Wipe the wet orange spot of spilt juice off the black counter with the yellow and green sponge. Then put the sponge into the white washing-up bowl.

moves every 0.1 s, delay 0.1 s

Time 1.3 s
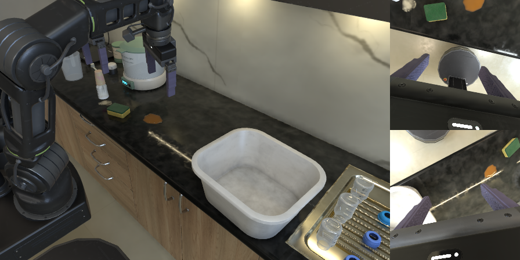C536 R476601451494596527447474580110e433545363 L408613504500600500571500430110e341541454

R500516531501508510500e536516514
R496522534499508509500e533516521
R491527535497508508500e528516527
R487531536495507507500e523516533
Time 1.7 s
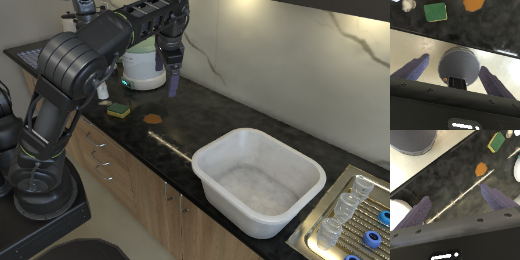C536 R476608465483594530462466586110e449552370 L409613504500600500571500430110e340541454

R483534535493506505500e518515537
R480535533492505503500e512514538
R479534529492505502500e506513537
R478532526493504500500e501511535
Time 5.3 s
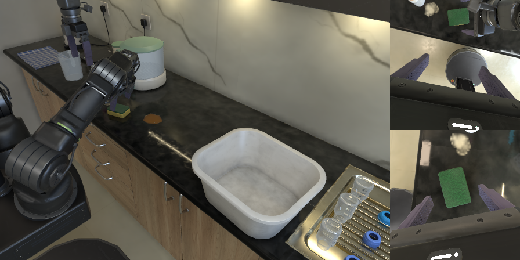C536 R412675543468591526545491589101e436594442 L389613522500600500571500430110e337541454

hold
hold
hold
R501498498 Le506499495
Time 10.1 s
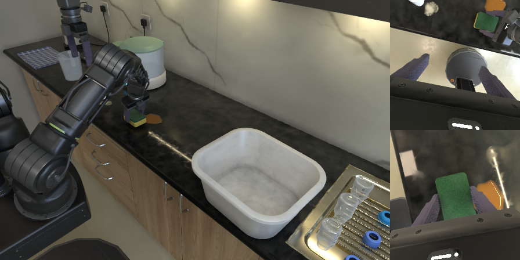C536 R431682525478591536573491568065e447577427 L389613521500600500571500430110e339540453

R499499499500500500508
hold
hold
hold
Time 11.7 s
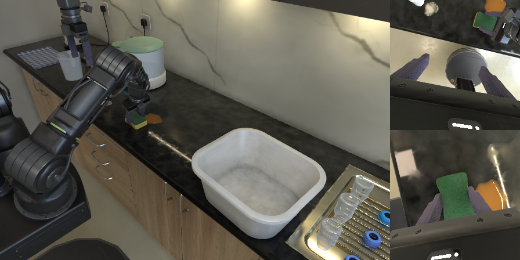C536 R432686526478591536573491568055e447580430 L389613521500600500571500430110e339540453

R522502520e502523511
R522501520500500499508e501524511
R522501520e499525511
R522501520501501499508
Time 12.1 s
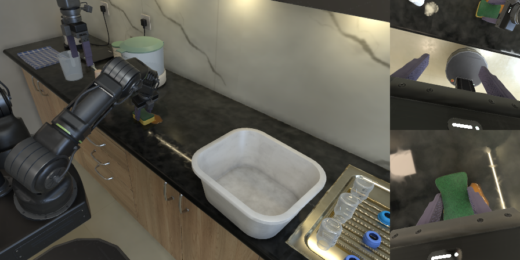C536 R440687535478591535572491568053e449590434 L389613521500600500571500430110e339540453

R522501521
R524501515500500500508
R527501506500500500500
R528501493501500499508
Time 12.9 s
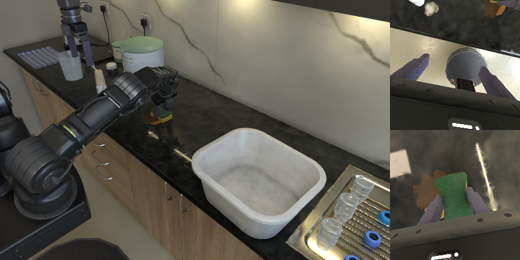C536 R460687538478590537573489568051e453599435 L389613521500600500571500430110e339540453

R475501467
R473498470498500501508
R474494473
R485486474499500500508e501477482
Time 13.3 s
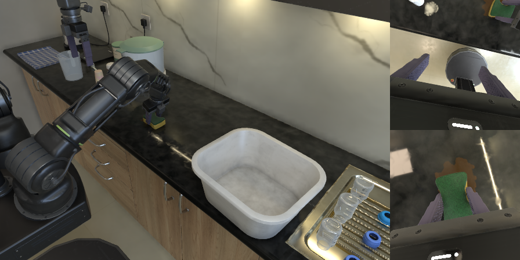C536 R451687525479590537573489568049e456584426 L389613521500600500571500430110e339540453

R502477474
R517473472500499500508
R527474468
R531474465500500500508
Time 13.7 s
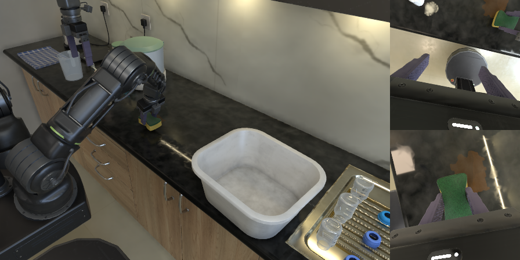C536 R451679513479591537573489568048e457574416 L389613521500600500571500430110e339541453

R532475464
R532476465500500499508
R532476466
R532476465499500499508
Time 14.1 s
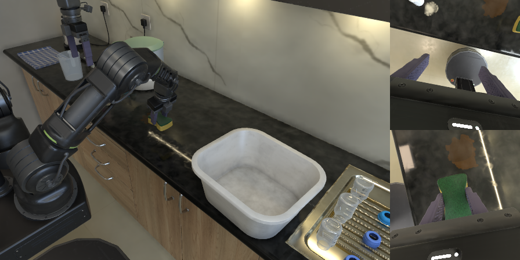C536 R465668498480591537573488568046e460566400 L389613521500600500571500430110e339541453

R532476465
R532476466500500499508
R532475466e500494474
R528478469500500499508
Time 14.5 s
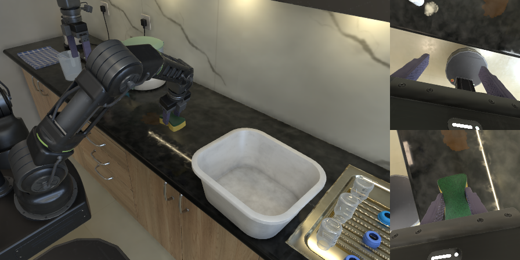C536 R479657483482591537573487567045e459561388 L389613521500600500571500430110e339541453

R524482473
R515488483500499500508
R506495493
R501498498499500500508
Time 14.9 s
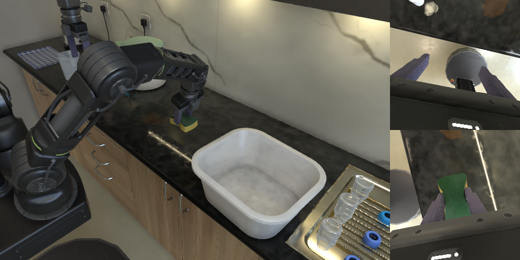C536 R490650472482591537572486568044e459559380 L389613521500600500571500430110e339541453

hold
R499500500500500500508
R501498497
R510491488501500499508
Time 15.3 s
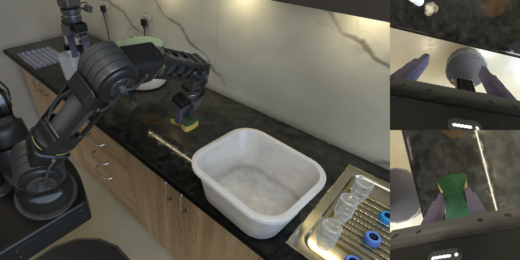C536 R490649472482591537572487568043e459559380 L389613521500600500571500430110e339541453

R520484478501500498500
R527481471500500498508
R532482466500500498500
R534485464501500497508
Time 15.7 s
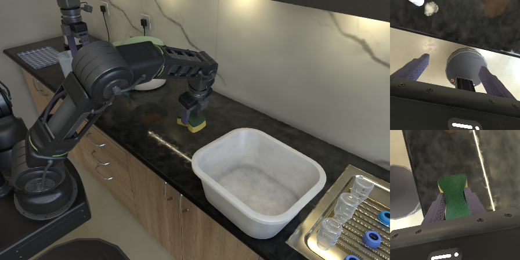C536 R498644464484591538572485568042e457558376 L389613521500600500571500430110e339541453

R534488463501500497500
R534492463500500497500
R535496463500500497500
R535498463501500498500
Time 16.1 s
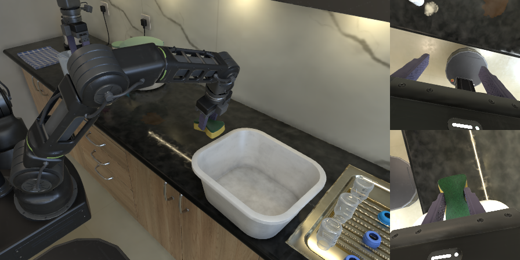C536 R514639448488591539571481568041e457558371 L389613521500600500571500430110e339541453

R535500462501500498500
R534505463500500498500
R532512464e516516492
R527524470500501500500
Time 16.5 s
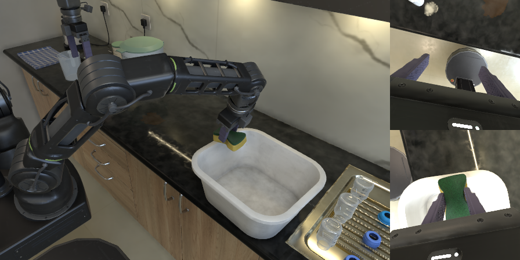C536 R528639433490591540570478568041e461562368 L389613521500600500571500430110e339541453

R520535477500501502500
R511544485499500504500
R504548493498500505500
R501550496498500505500
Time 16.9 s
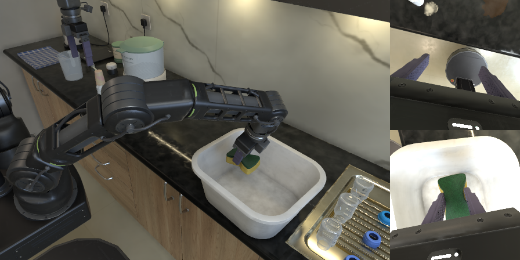C536 R539651421488591539571480567041e470572366 L389613521500600500571500430110e339540453

R500549497498500505500
R500544497498500504500
R500538498499500503500
R500529499
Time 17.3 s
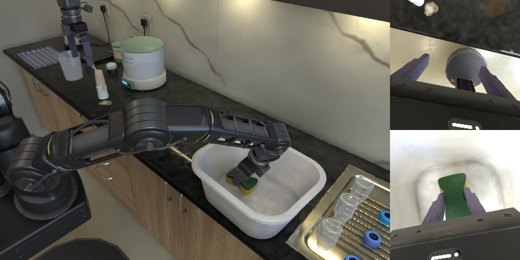C536 R540676419479591536572489568041e478585369 L389613521500600500571500430110e339540453

R499520499
R499509499
R499503499
hold
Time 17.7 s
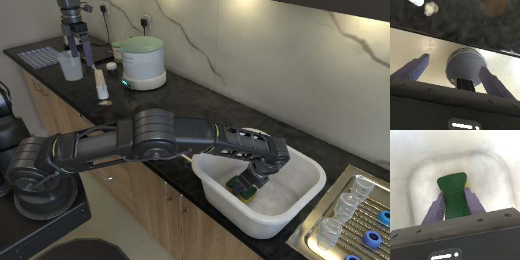C536 R540685419478591536572490568042e481591370 L389613521500600500571500430110e339540453

hold
R498500500499500500535
hold
hold
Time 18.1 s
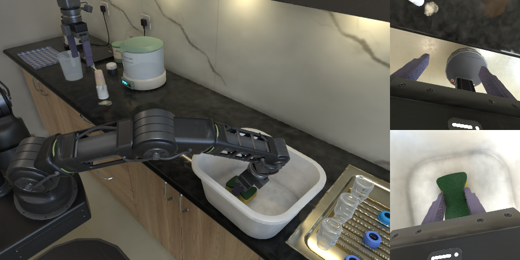C536 R540685419478591536572490568042e481591370 L389613521500600500571500430110e339540453

hold
hold
hold
hold
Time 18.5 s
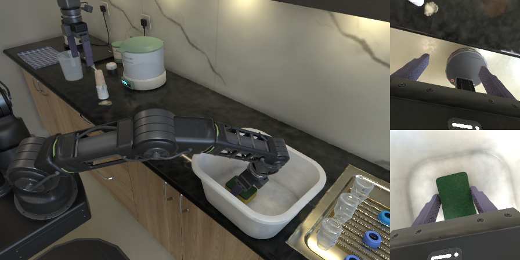C536 R540686419478591536572490568071e481591370 L389613521500600500571500430110e339540453

hold
R499496500500500500533
R499484500
R498470501501500499500
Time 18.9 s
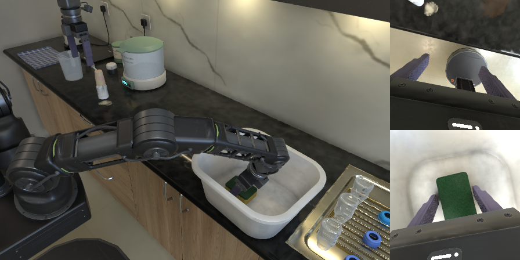C536 R540686419478591536572491568077e481591370 L389613521500600500571500430110e339540453

R497460502501500497500
R497455502501500495500e486473492
R498453503501500495500
R498454502502500495500
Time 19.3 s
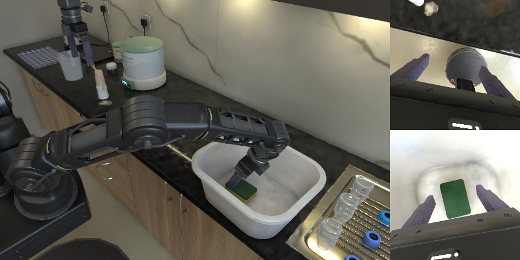C536 R540670420482591537572486568095e476580368 L389613521500600500571500430110e339540453

R498453503502500495500
R496454501501500495500
R490456500501500495500
R483462497502500496500
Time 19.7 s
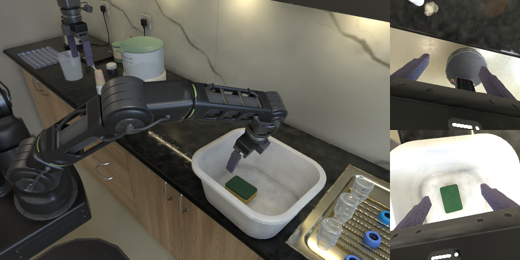C536 R539649421490592539571479567110e468569366 L389613521500600500571500430110e339541453

R477476494501500498500
R477490493
R486497496
hold
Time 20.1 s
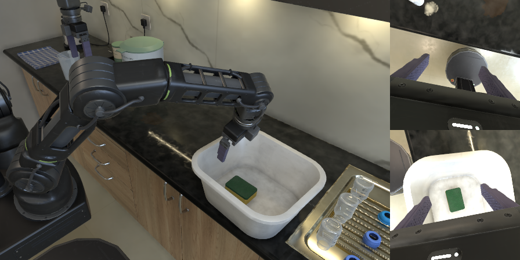C536 R532639419494591540570475567110e457559362 L389613521500600500571500430110e339541453

hold
hold
R498499499
hold
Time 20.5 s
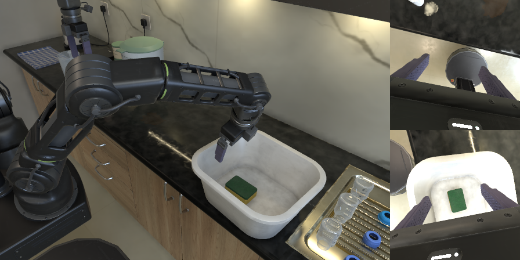C536 R530639418493591540570476567110e457559362 L389613521500600500571500430110e339541453

hold
hold
hold
hold
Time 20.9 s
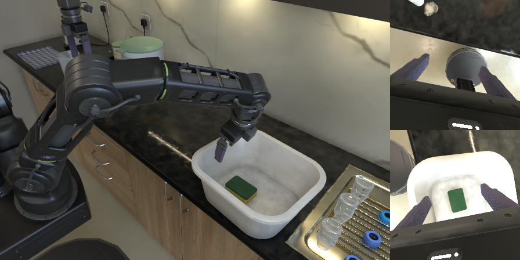C536 R530639418493591540570476567110e457559362 L389613521500600500571500430110e339541453

hold
hold
hold
hold
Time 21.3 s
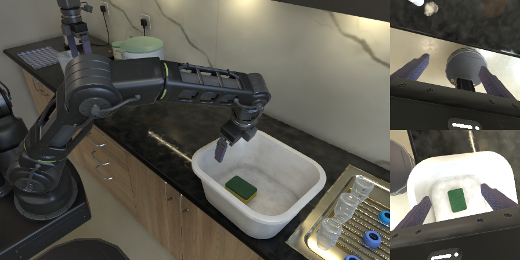C536 R530639418493591540570476567110e457559362 L389613521500600500571500430110e339541453

hold
hold
hold
hold
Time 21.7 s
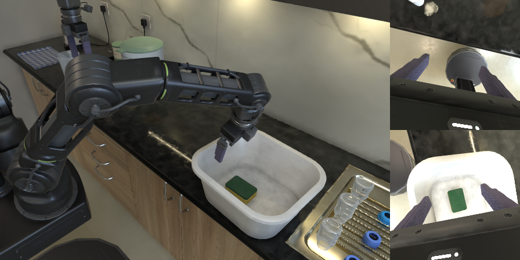C536 R530639418493591540570476567110e457559362 L389613521500600500571500430110e339541453

done
